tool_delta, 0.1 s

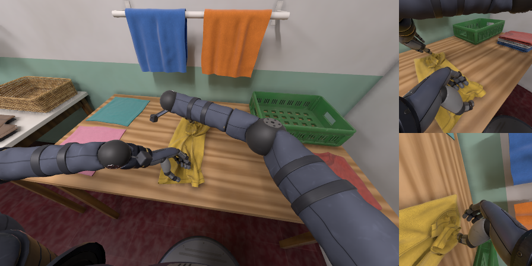R -42 415 524, 49 86 16, -26 -3 96, 41, tips 15 19 124, 21 75 126, 4 75 126, -13 75 122, -28 77 109. L -61 434 238, 47 85 -25, -51 3 -86, 40, tips 14 -19 124, 21 -75 126, 4 -75 125, -13 -75 121, -28 -77 110. Base. Head 8 45. Camera 502, 0 71 71, 100 0 0

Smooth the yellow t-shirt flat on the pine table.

R485482489499514497501t500500500i500500500m500500500r500500500l500500500 L481509471497487507501t500501500i500500500m500500500r500499500l500500500 B500500500
